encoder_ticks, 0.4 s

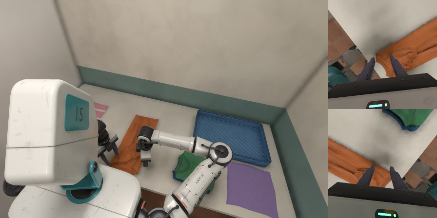R joints 104 34 -95 125 -85 83 160, 359 -85 74, 11 6 -99, -93 -34 -12, 56. L joints 114 36 -104 131 -78 73 161, 316 92 69, 5 -8 -100, 93 -37 7, 57. Torso joints 240. Base. Camera -67 -245 887, 71 14 -69, 25 -96 7
3230,2440,970,3468,1081,2989,3869,56,3340,2458,862,3544,1156,2880,3875,57,240,0,0,2048

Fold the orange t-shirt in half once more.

3408,2348,784,3507,1157,2799,3999,60,3412,2420,773,3570,1153,2800,3985,60,242,0,0,2048
